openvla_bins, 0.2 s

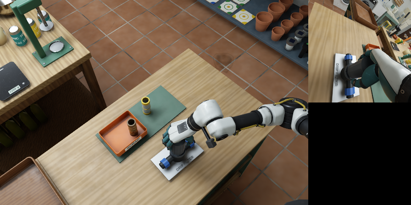R 98 166 1107, 6 53 85, -98 18 -4, 60, tips 15 9 124, 21 84 126, 4 84 126, -13 84 122, -28 86 109. Base. Camera 2012, -5 -53 -84

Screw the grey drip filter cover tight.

128 128 129 126 95 75 158 128 128 128 128 128 128 128 128 128 128 128 128 128 128 128 128 128 128
